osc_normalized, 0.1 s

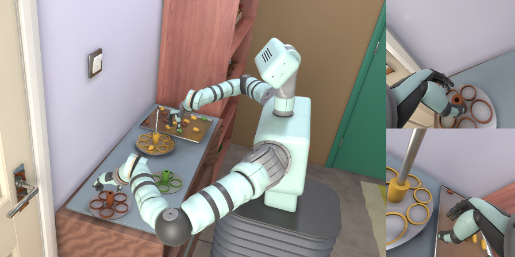R 492 -318 71, -1 1 -100, 84 -55 -1, 36, tips 12 15 105, 17 63 106, 3 64 106. L 551 208 86, 7 -36 -93, -98 -21 0, 45, tips 13 -10 104, 18 -68 106, 4 -68 105. Base. Camera 94 1142 948, 18 -85 -50, -95 -27 12

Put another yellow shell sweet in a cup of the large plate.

[0.042, -0.137, -0.009, -0.002, 0.001, -0.091, 0.11, 0.000, 0.000, 0.000, 0.000, 0.000, 0.000, 0.000, 0.000, 0.000, 0.000, 0.000, 0.000, 0.000, 0.000, 0.000, -0.12, 0.000, 0.000, 0.000, 0.000, 0.000, 0.000, 0.000, 0.000, 0.000, 0.000, 0.000, 0.000]
